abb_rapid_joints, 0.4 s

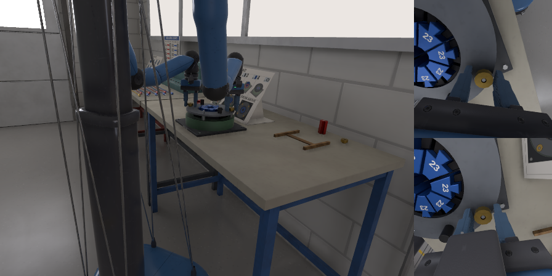R joints -7 14 97 0 -111 -39, 512 -164 102, 0 0 -100, 72 -69 0, 38. L joints -23 15 95 0 -110 39, 486 46 101, 0 0 -100, -28 96 0, 38. Torso joints 805. Base. Camera -688 -568 402, 86 38 -34, 41 -91 4
T_ROB_R: MoveAbsJ [-6.8,14.2,96.6,-0.1,-110.8,-39.3], vmax, fine, tool0;
T_ROB_R: g_MoveTo 37.9;
T_ROB_L: MoveAbsJ [-22.7,15.0,95.3,0.1,-110.5,38.9], vmax, fine, tool0;
T_ROB_L: g_MoveTo 38.1;
Set_torso [805.3];
Set_base [0.0,0.0,0.0];

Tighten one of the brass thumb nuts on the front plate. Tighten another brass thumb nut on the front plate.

T_ROB_R: MoveAbsJ [-6.8,14.3,96.6,0.0,-110.9,-73.0], vmax, fine, tool0;
T_ROB_R: g_MoveTo 17.9;
T_ROB_L: MoveAbsJ [-22.7,15.0,95.3,0.1,-110.4,72.8], vmax, fine, tool0;
T_ROB_L: g_MoveTo 18.1;
Set_base [-0.1,0.0,0.0];
